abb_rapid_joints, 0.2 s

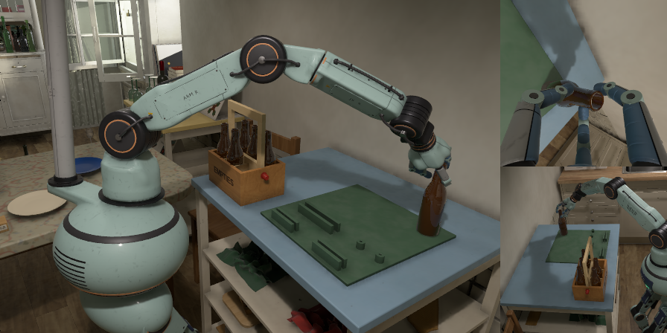R joints 67 52 60 56 42 -17, 413 -669 191, 65 -28 -71, -2 -94 35, 36, tips 0 -26 146, 23 13 147, -22 13 147. Torso joints 292. Base. Camera -635 -735 596, 78 49 -39, 53 -85 1
MoveAbsJ [66.5,52.3,60.4,56.5,41.8,-17.1], vmax, fine, tool0;
g_MoveTo 35.7;
Set_thumb [0.0,-25.9,146.4];
Set_index [22.9,13.1,147.0];
Set_middle [-22.0,12.5,147.0];
Set_torso [292.4];
Set_base [0.0,0.0,0.0];

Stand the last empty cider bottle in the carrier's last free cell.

g_MoveTo 15.3;
Set_thumb [0.0,-17.5,147.3];
Set_index [16.3,9.5,146.6];
Set_middle [-15.4,9.0,146.5];
